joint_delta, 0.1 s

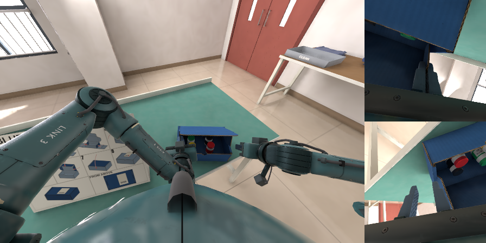R joints 57 77 -89 140 22 -59 86, 388 -246 126, 64 10 -77, 1 99 14, 28. L joints 83 1 -130 113 11 -104 140, 434 6 117, 93 2 -36, -7 99 -11, 2. Torso joints 436. Base. Head 0 46. Camera 110 0 565, 70 0 -72, 0 -100 0

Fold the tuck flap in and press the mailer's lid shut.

R544555527450772637379500 L499499499499498498501498 B500500500
